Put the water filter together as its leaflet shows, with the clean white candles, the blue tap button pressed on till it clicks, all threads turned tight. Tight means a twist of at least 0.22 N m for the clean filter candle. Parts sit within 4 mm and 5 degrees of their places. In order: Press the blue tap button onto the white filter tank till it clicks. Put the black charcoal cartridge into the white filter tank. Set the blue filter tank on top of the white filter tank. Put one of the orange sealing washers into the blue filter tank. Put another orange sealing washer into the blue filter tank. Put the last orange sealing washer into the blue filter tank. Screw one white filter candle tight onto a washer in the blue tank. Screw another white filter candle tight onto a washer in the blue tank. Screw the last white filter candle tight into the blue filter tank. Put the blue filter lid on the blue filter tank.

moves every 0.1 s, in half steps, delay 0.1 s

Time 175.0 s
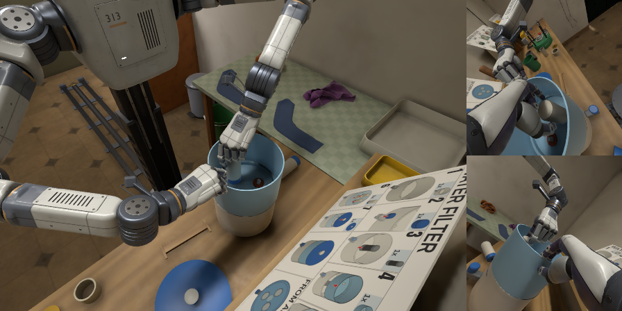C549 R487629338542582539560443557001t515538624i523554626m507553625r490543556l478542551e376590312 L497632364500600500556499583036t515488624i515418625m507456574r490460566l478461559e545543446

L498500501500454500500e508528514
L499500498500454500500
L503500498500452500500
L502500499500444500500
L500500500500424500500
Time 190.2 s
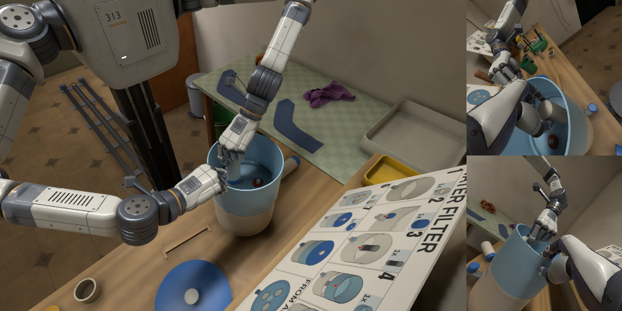C549 R487629338542582539560443556000t515538623i524553625m507553625r490543556l478542551e376590312 L496633363500600500573500569026t515482624i515428625m507455563r490458556l479458551e546551446

L501502502502572499500
L501502502500590500500
L500502500500598500500
L500502500502600499500e468518423
L501502502502600499500
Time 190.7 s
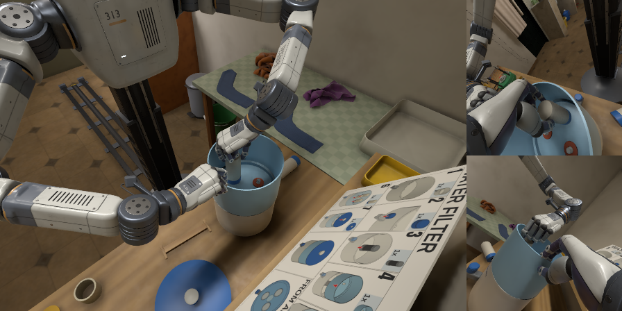C549 R487629338542582539560443557000t515538623i524553625m507553625r490543556l478542551e376589312 L496633364500600499600500495026t515482624i515428625m507455563r490458556l479458551e541565434

L501502502502600499500e457504421
L501502502502600499500
L500502500502600499500e451488425
L502502499501600497500e452476435
Re498506501 L502502499501592497500
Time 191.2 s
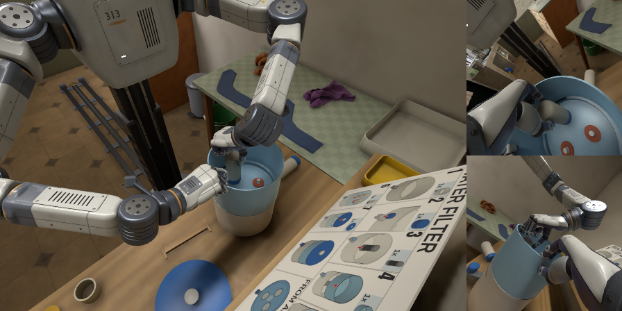C549 R487629338542582539560443557000t515538623i524553625m507553625r490543556l478542551e376589312 L496633364499600500555500416026t516482624i515428625m507455563r490458556l479458551e529563415

L503502501502580499500e468484464
L503500501502564499500
L503502501499550498500
L501502502499534498500t494474494i504523493r500499500
L503502501500516500500
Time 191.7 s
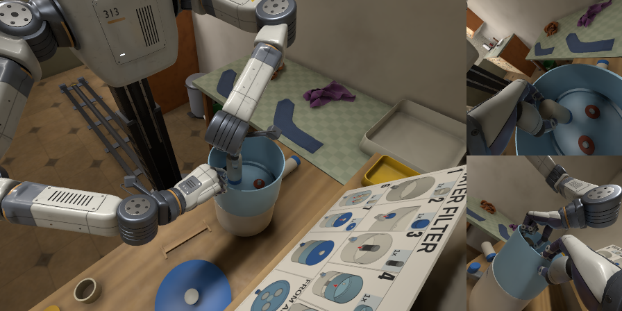C549 R487629338542582539560443556000t515538623i524554626m507553625r490543556l478542551e376589313 L496633364500600500504500400025t522482624i514429625m507455563r490457556l479458551e524561408

L502502499500506500500t491474494
hold
Lt490475494i505524493
Lt494486497i502514497
Lt499499500i500501500
Lt501502500i500498500
Lt500504500i500496500
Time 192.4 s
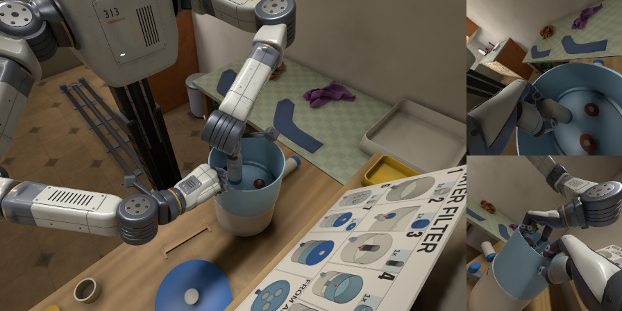C549 R487629338542582539560443556001t516538623i524554626m507553625r490543556l478542551e376589313 L496633364500600500502500400028t522484624i514427625m507455563r490457556l479458551e524561408

L502490499t498508500i500490500m500501502r500501502l500501501
L500470500t495508500i501491500m500501506r500503503
L500454500t495503500r500503504l500502505
L501444502500498500500t496499500m500500506r500501506l500501504
L508444509500486500500t497498500m500500505e515466517
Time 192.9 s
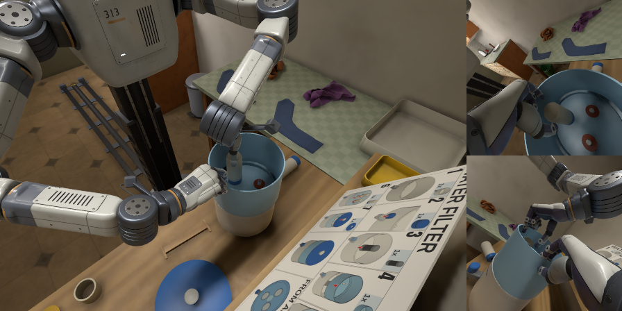C549 R487629338542582539560443556000t515538623i524554626m507553625r490543556l478542551e376589313 L496624364500600500502500400039t517491624i515417625m507457569r490460561l478461555e525556409

L519456526501466502500m500500504r500500502l500500502
L532472539501446502500m500500503r500500502
L538486549501436502500r500500502l501500502
L540494553499432503500e555496584
L538498554499430503500r500500501l500500502
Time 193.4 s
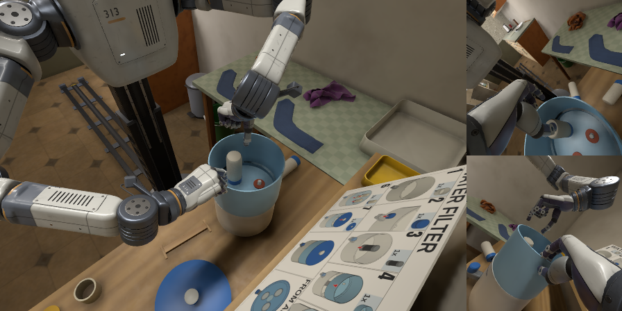C549 R487629338542582539560443556000t515538623i524554626m507553625r490543556l478542551e376589313 L504617375499600499549500413038t515489624i515417625m507457574r490460565l479461558e537553426

L537500552498430501500
Rt501517494i498491497 L537500552498430501500l500500501
L539502551499430503500e533502609
L537504548499432503500e524498606
L535510544498432501500e516504605
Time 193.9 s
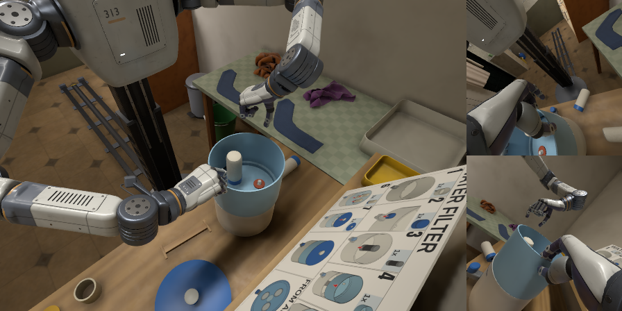C549 R487629338542582539560443556001t515538624i524554626m507553625r490543556l478542551e376589313 L515617389499600497592500462038t515489624i515417625m507457574r490460566l478461559e548553455

L532516536498432501500e509510601
L531524528498430501500e501506589
L527536521500430500500
L525540513497432499500
L524548504497432499500
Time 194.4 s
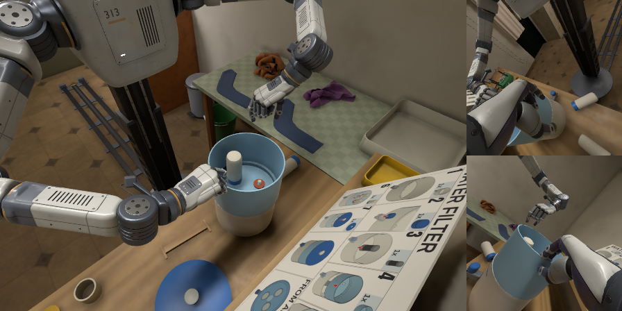C549 R487629338541582539560443556001t515538624i524554626m507553625r490543556l478542551e376589313 L522625396501600496596500527038t515489624i515417625m507457574r490460566l478461559e548556479

L522556501497430499500
L520560497499430498500e492510540
L519560493499430498500e494504525
L519562493498432497500e496502517
L517560494498436497500e498504508
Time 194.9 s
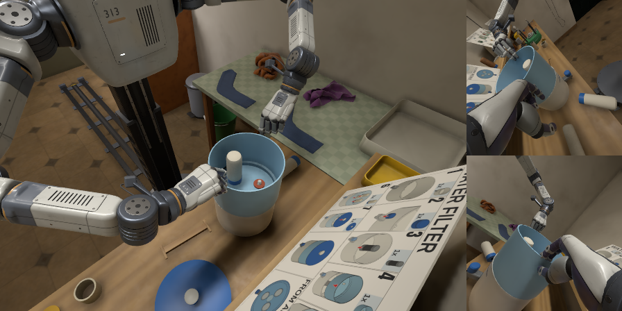C549 R487629338542582539560443556001t515538624i524554626m507553625r490543556l478542551e376589313 L528641395504600498559499581038t515489624i515417625m507457574r490460566l478461559e546559488

L516552495498442497500
L513546494499448498500e499520498
L512546493499448498500e495544508
L515548493499446498500e490566514
L517550494498444497500e486572508
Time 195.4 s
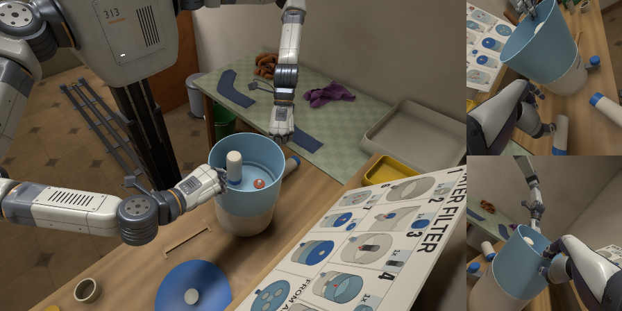C549 R487629338541582539560443556001t515538624i524554626m507553625r490543556l478542551e376589313 L532655394506600500511500599038t515489624i515417625m507457574r490460566l478461559e545568489

L520556494500436496500e482582502
L521558492500430496500
L521562492501428497500
L520558490501434497500
L516546492501448497500
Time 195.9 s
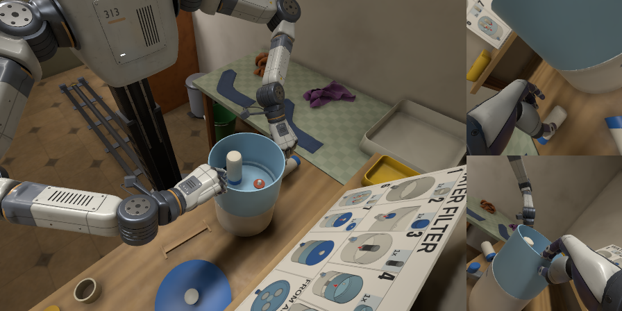C549 R487629338541582539560443556001t515538624i524554626m507553625r490543556l478542551e376589313 L537670392506600504451499587038t515489624i515417625m507457574r490460566l478461559e541588486

L511532495501464497500
L506520499501478497500
L502510499501488497500
L502504499502494499500
hold
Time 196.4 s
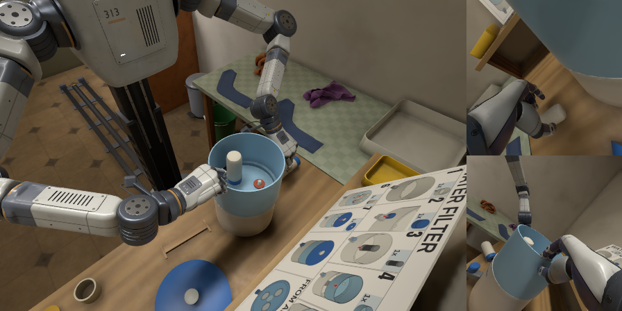C549 R487629338541582539560443556001t515538624i524554626m507553625r490543556l478542551e376589313 L539675392506600506435500576038t515489624i515417625m507457574r490460566l478461559e539594482

hold
L502522499
L502542499e494516487
L500546500e493518485
L500540500e491518489
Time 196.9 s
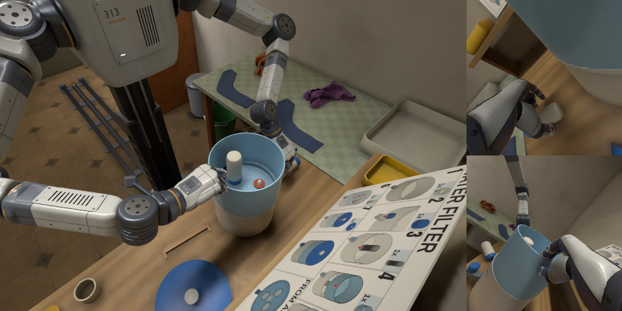C549 R487629338541582539560443556001t515538624i524554626m507553625r490543556l478542551e376589313 L539682391506600506435500576038t515489624i515417625m507457574r490460566l478461559e538597480

L500536500e492516491
L500528500
L500520500
L500512500
Rt503517494i498490496m498491495 L500506500
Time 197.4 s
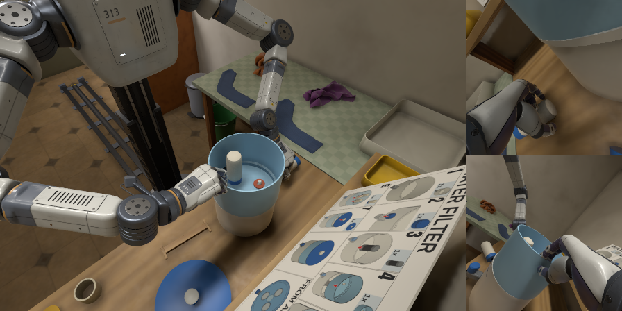C549 R487629338541582539560443556001t515538624i524554626m507553625r490543556l478542551e376589313 L539689391506600506435500576038t515489624i515417625m507457574r490460566l478461559e536600479

hold
hold
Ri497492497m500492496 Lt500495500i500505500
hold
Li500505500
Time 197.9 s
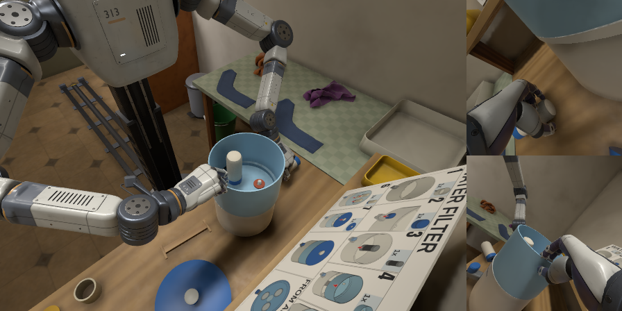C549 R487629338541582539560443556001t515538624i523554626m505553625r490543556l478542551e376589313 L539689391506600506435500576033t515486624i515420625m507457574r490460566l478461559e536600478

Ri498490496 Lt500496500i500505500
Li500505500
Lt500496500i500505500
Lt499500500i500501500
Lt500495499i501504499m500500499r500500499l500500499
L503496501t500493499i501507499m500500497r500500497l500500497
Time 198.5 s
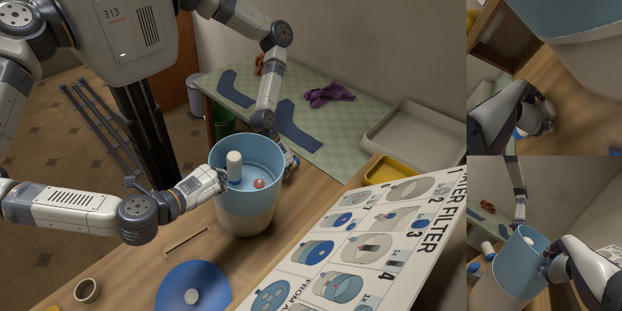C549 R487629338542582539560443556001t515538624i524554625m505553625r490543556l478542551e376589313 L539689391506600506435500576027t515483624i515425625m507457574r490460565l478461559e536600478

L509478506l501500497
L515458512t500493499i500507499m500500497r500500497
L518446514m500500497r500500497l501499498
L520442516m500500497l500500498
L522442519m500500497r500500497l500500498
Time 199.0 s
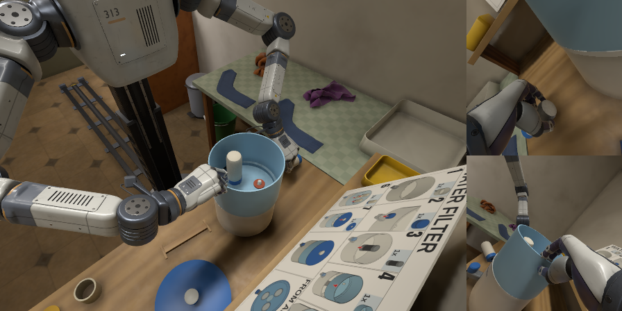C549 R487629338542582539560443556001t515538624i524554625m505553625r490543556l478542551e376589313 L543678395506600506435500576026t515482624i515426625m507457569r491460561l479460555e539593484

Rt502517493 L524442520m500500497l500500498e512458530
L529440524e511454533
L529438524500498500500m500499498r499499499l500499499e507456533
L525434522500492500500e505460530
L518428514500486500500e505464523
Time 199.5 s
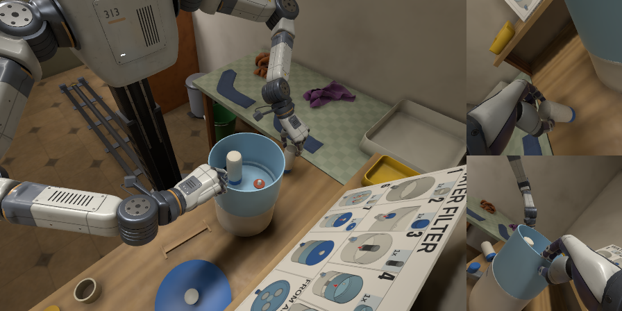C549 R487629338542582539560443556001t515538623i524554625m505553625r490543556l478542551e376589313 L550661401506600506433500574026t515482624i515426625m507456565r490459558l479459553e541582493

L509416504498476501500m500500499r500499499l500499499e505472508
L500402493498466501500e509476492
L490396485499458503500
L484394479499454503500
Rt501516494 L483394477498454501500
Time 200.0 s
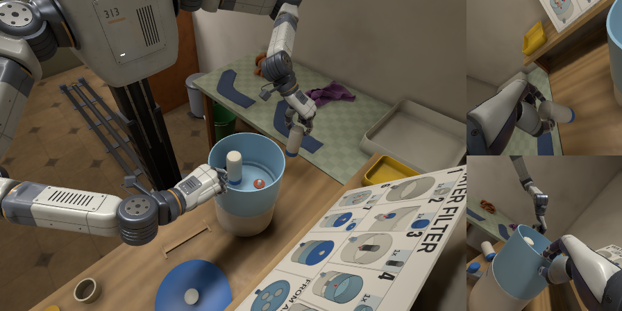C549 R487629338542582539560443556000t515538623i524554625m505553625r490543556l478542551e376589313 L549635399503600505412500548026t515482624i515426625m507456564r490459557l478458552e543576490

L482396476498454501500
L482396476498452501500e517484421
L480398475500452500500e516476412
L477408472500456500500e513464412
L475424468498460501500e511432415
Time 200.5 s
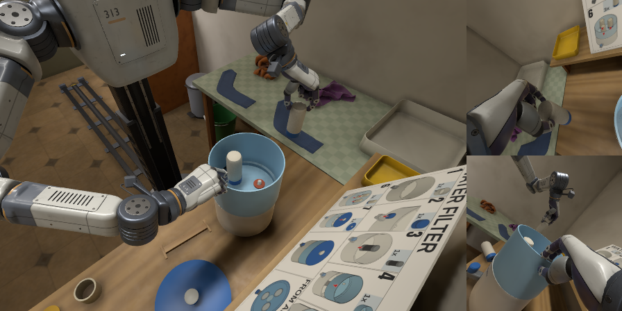C549 R487629338541582539560443556001t514538623i524554625m505553625r490543556l478542551e376589313 L544608393501600504400500507026t515482624i515426625m507456564r490459557l478458552e548571471

L470434460498458501500e509390412
L456442445498450501500e489364389
L445452431500446500500e470374373
L436472420499446498500e453406369
L432490418497450499500e443440375
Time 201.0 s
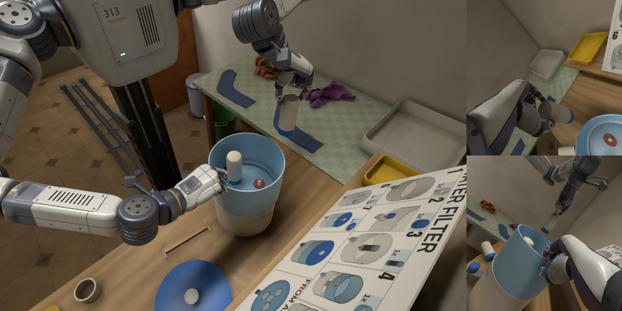C549 R487629338542582539560443556001t514538623i524554625m505553625r490543556l478542551e376589313 L531595377500600502407500462026t515482624i515426625m507456564r490459557l478458552e543541441

L433496419497454499500e437460384
L440498431497460499500e438466404
L456500449497472499500e449472433
L474498469500482500500e463478460
L485498483500490500500e473480477
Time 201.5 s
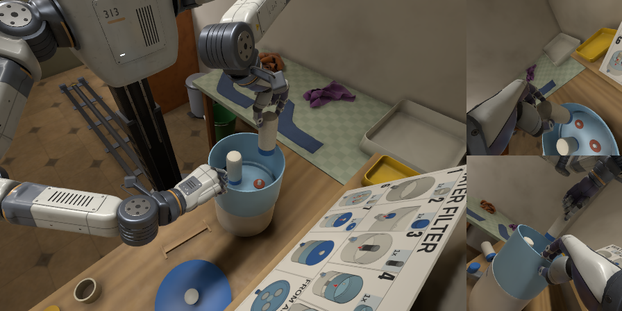C549 R487629338542582539560443556001t514538623i524554625m505553625r490543556l478542551e376589313 L517595361500600501425501434026t515482624i515426625m507456564r490459557l478458552e528532418

L494498490498494501500e485486488
L497500495
hold
hold
hold
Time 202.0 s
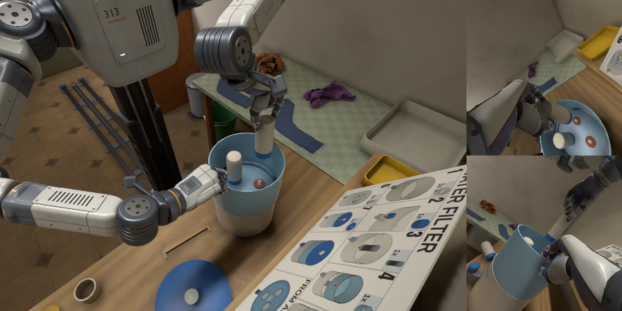C549 R487629338542582539560443556001t514538623i524554625m505553625r490543556l478542551e376589313 L516595359500600500427500432026t515482624i515426625m507456564r490459557l478458552e526530416

L503522501504502502500t500491499i501509499r500499500e492494495
L504550500506500506500t501486498i502514498e484492486
L503566498506500506500t501484497i502515497m500499499r500499499e486504481
L502574499t501483497i502517496l500500499e493522481
L500580500
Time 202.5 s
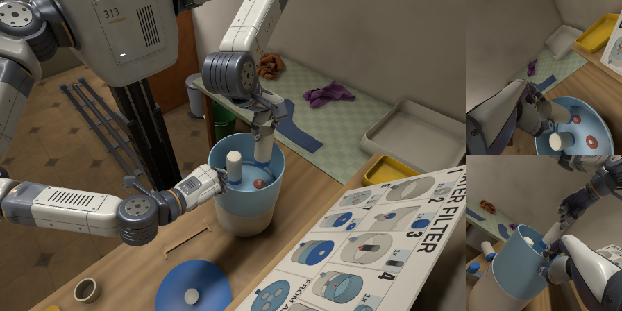C549 R487629338542582539560443556001t514538623i524554625m505553625r490543556l478542551e376589313 L517609359497600504426500433026t515482624i515427625m507455564r490457557l478458552e524532413

L501580502m500500499
L500562500r500499499
L500542500e506538494
L500524500e505526497
L500514500e501512497
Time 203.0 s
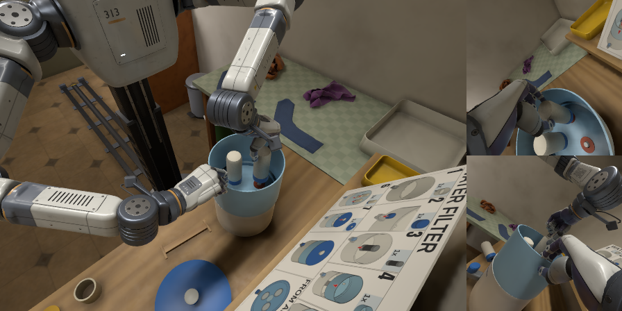C549 R487629338542582539560443556001t514538623i524554625m505553625r490543556l478542551e376589313 L517624359497600504426500433026t515482624i515427625m507455563r490457556l478458551e525542410

L500506500e499502498
hold
hold
hold
L498508501
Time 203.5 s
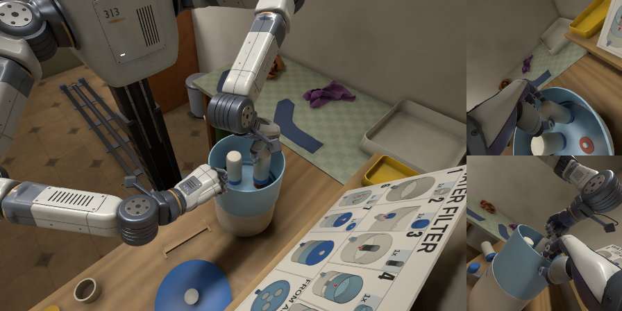C549 R487629338542582539560443556001t514538623i524554625m505553625r490543556l478542551e376589313 L517625359497600504426500433026t515482624i515427625m507455563r490457556l478458551e525543410

L499516503
L499518503
L498514501
L498512501
L500510500
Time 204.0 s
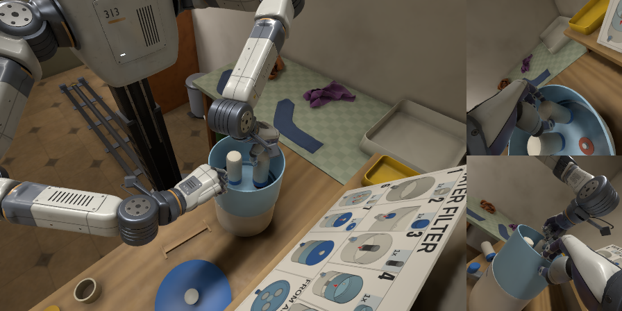C549 R487629338542582539560443556001t514538623i524554625m505553625r490543556l478542551e376589313 L517629360497600504426500433026t515482624i515427625m507455563r490457556l478458551e525545410

Rt501516495m500491495 L500508500499500498500
L499508498496500498500
L497506499495500496500
L500506500494500494500
hold
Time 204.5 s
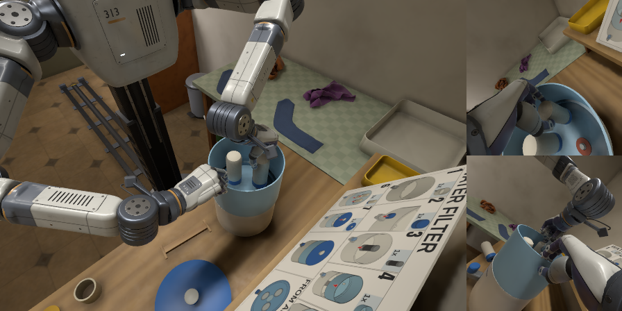C549 R487629338542582539560443556001t514538624i524554625m505553625r490543556l478542551e376589313 L517631360500600500426500433026t515482624i515427625m507455563r490457556l478458551e525546410

hold
L500504500500522500500t501482497
L500504500500550500500t501481496i502517496
L500504500501578502500i503518496e531504535
L502504499500598500500e544508551
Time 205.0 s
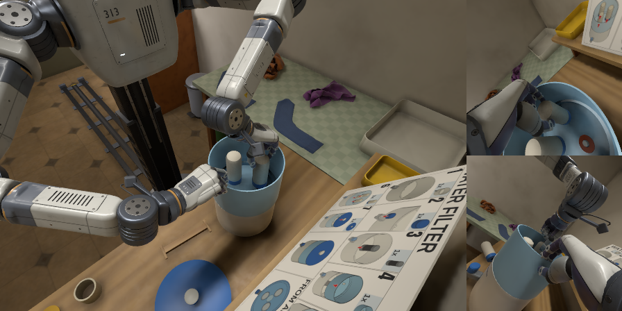C549 R487629338542582539560443556001t514538624i524554625m505553625r490543556l478542551e376589313 L517631359500600500408500461025t515481624i514427625m507455563r490457556l478458551e528545413

L502504499500606500500
L501504497500608500500
L501504497500608500500e538474568
L499504498500608500500
L499504498499610503500e543500591
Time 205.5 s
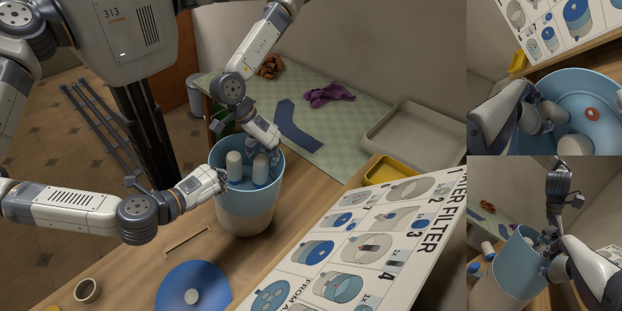C549 R487629338542582539560443556001t514538624i524554625m505553625r490543556l478542551e376589313 L517631359501600500417500556026t514482624i515427625m507455563r490457556l478458551e538540431

L499504498499610503500
L498504501498610501500
L497506499500606500500e503462536
L497504499500572500500
L499504498498538501500
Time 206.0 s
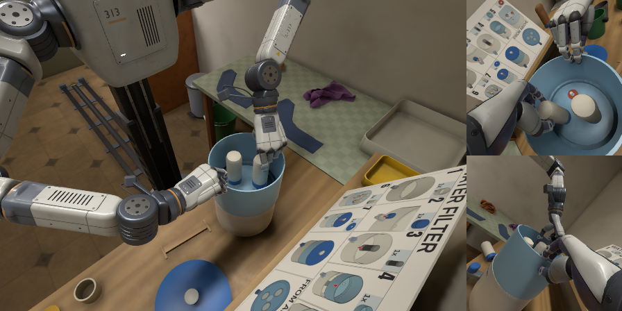C549 R487629338541582539560443556001t514538624i524554625m505553625r490543556l478542551e376589313 L516631359501600500494500600026t514482624i515427625m507455563r490457556l478458551e542534444

L499504498499522503500
L498504501501520502500
L497504499500520500500
L498504501500520500500
L498504501501518502500t503481496i502517496e482476476
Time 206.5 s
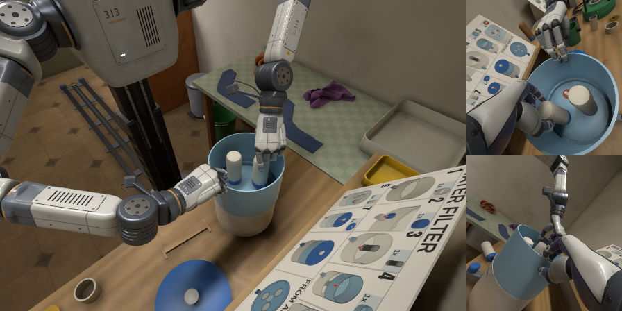C549 R487629338541582539560443556001t514538624i524554625m505553625r490543556l478542551e376589313 L516631359501600500514500599026t514482624i515427625m507455563r490457556l478458551e538527440

L499504498500518500500e493494488
L500504500500518500500
L499504498500520500500e521534522
L499504498501520502500
L498504501501530502500
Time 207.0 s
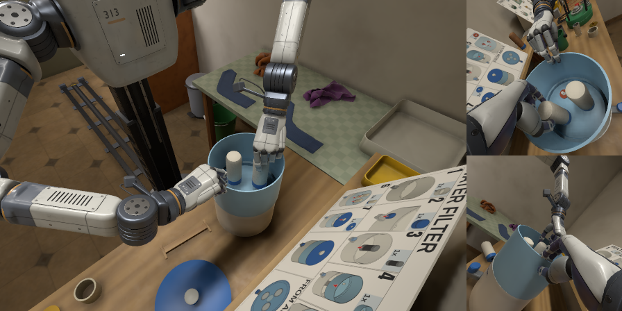C549 R487629338542582539560443556001t514538624i524554625m505553625r490543556l478542551e376589313 L516631359500600500530500595026t515482624i514428625m507455563r490457556l478458551e542533444

L498504501500546500500e537616548
L498504501500554500500
L501504502501558502500
L498504501501572502500
L498504501501588502500
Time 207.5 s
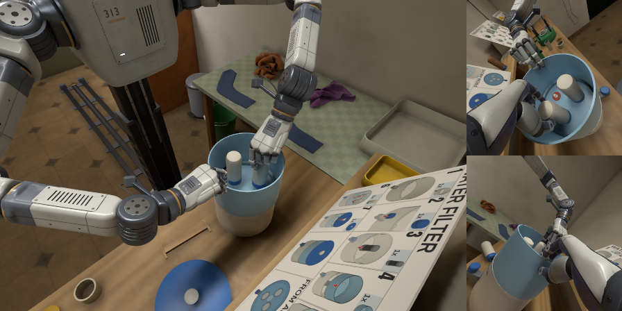C549 R487629338542582539560443556001t514537624i524554625m505553625r490543556l478542551e376589313 L516631359501600500574499567026t516482624i514428625m507455563r490457556l478458551e547556449

L499504503501600502500e479540433
L499504503501606502500
L499504503500610500500e462518408
L499504503502610499500
L499504503502608499500e450502409
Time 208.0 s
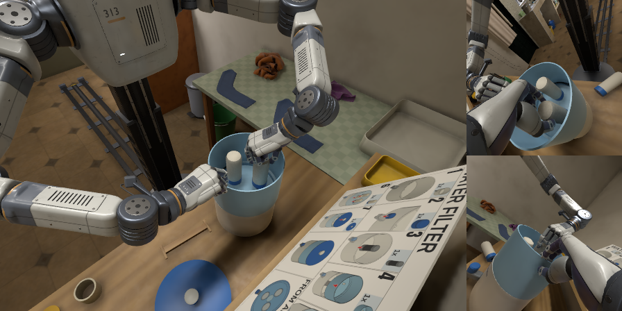C549 R487629338541582539560443556001t514538624i524554625m505553625r490543556l478542551e376589313 L516631359500600499597499477026t516482624i514428625m507455563r490457556l478458551e538563428

L499504503503608501500t500481497
L501504502502608499500e450494428
L501504502502608499500
L501504502503596498500e465486458
L501504502503576498500
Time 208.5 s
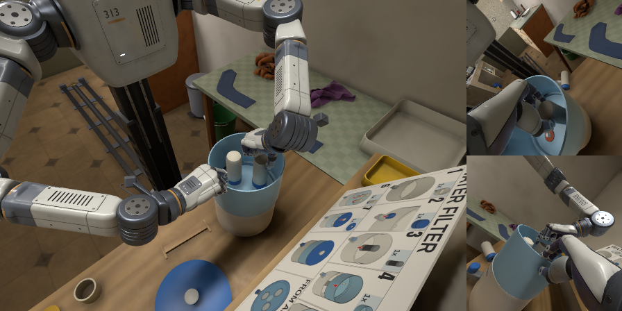C549 R487629338541582539560443556001t514538624i524554625m505553625r490543556l478542551e376589313 L516631360500600499535499406026t516482624i514428625m507455563r490457556l478458551e527561411

L500504500502548499500
hold
Lt499481496
hold
Lt499482497i503516497
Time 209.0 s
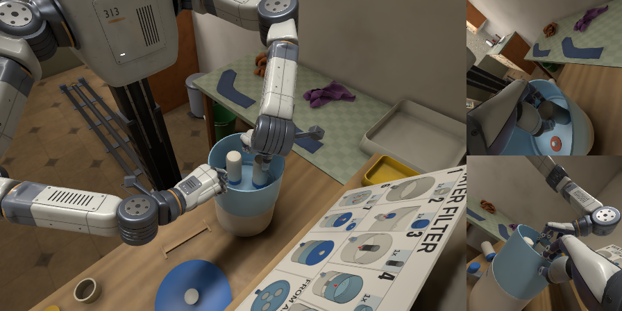C549 R487629338541582539560443556001t514538624i524554625m505553625r490543556l478542551e376589313 L516631360500600500515500401026t516482624i515428625m507455563r490457556l478458551e525560410

Lt499491499i501508499
L502502499t500501500i499500500
L502502499500488500500t500502500i499498500
L500502500500468500500t501504500i500496500
L500500500500442500500t500507500i500493500m500501503r500502502l500501502e512506511
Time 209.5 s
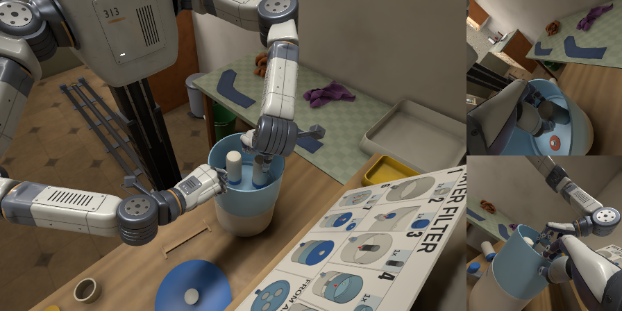C549 R487629338542582539560443556001t514538624i524554625m505553625r490543556l478542551e376589313 L516632360500600500526500403030t516485625i514424625m507455563r490457556l478458551e526561410

L502500499500416500500t500505500i501493500m500501506r500503504l500501503
L502498499500400500500t499502500m500500506r500502507l501502506
L501500502498396501500i500499500m500500506e547512560
L501500502498396501500m500500505r500501503l500500503
L501498502498398501500m500501504r500500502l500500502e551500581
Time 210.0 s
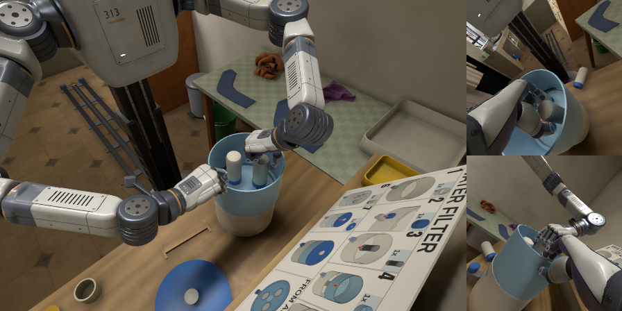C549 R487629338541582539560443556001t514538624i524554625m505553625r490543556l478542551e376589313 L516632359501600500591499460037t515489625i515418625m507456572r490460563l478460557e536564423

L500498500498396501500t500499500r500500502
L500498500498398501500r500500502e542486589
L500498500498396501500r500500502l501500501
L500498500498396501500e529468583
L500500500498406501500
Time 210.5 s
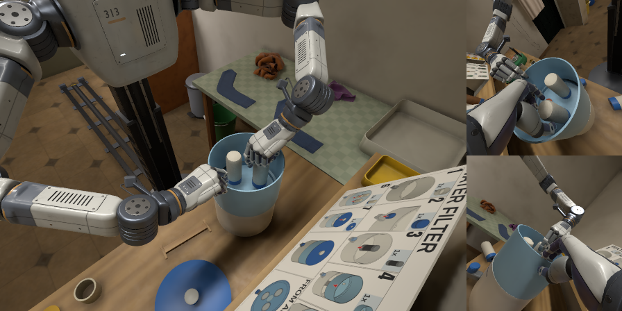C549 R487629338542582539560443556001t514538624i524554625m505553625r490543556l478542551e376589313 L516631359500600501585499553036t515488625i514418625m507457574r490460566l479461559e546559446

L500498500497420499500
L500498500497428499500e502434522
L498500501498440501500
L497500499498454501500e486420481
L498502501500462500500e480424472
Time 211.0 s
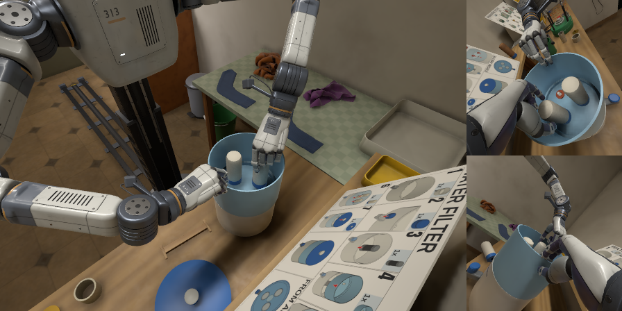C549 R487629338542582539560443556001t514538624i524554625m505553625r490543556l478542551e376589313 L516631359500600500538500593036t515488625i514418625m507457574r490460566l479461559e545542449

L500498500500464500500e483450477
L498500501501464502500e498490501
L500500500501462502500e513534520
L501502502502442499500e521576529
L504500500501422497500
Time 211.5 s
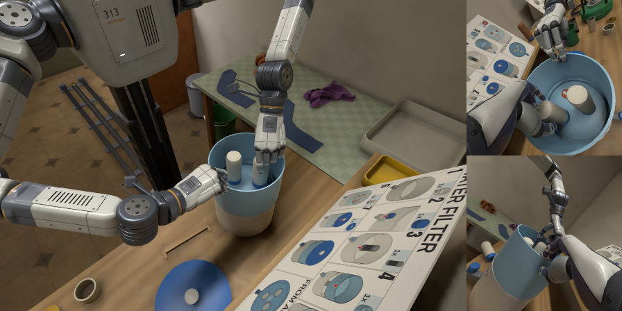C549 R487629338541582539560443556001t514538624i524554625m505553625r490543556l478542551e376589313 L516631360500600501498499600036t515488625i514418625m507457574r490460566l479461559e546544451

L505496497499408498500
L501498497497400499500
L499500498499396498500e481526429
L499500498502396499500
L499500498502396499500e466522412
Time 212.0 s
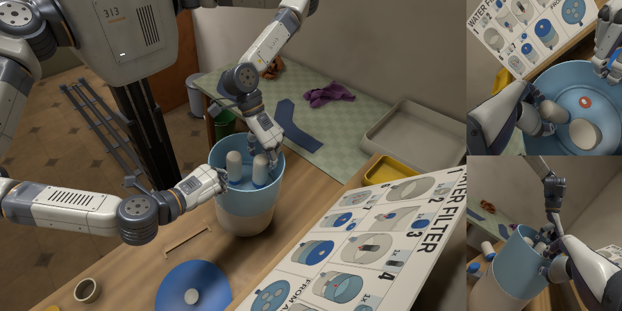C549 R487629338541582539560443556001t514538624i524554625m505553625r490543556l478542551e376589313 L517631359500600499419500559036t515488625i514418625m507457574r490460566l479461559e543555438

L500502500502396499500
L500500500502398499500e460532426
L498502501503396501500e456516426
L497502502503412501500e462486439
L497498499503438501500e469478454
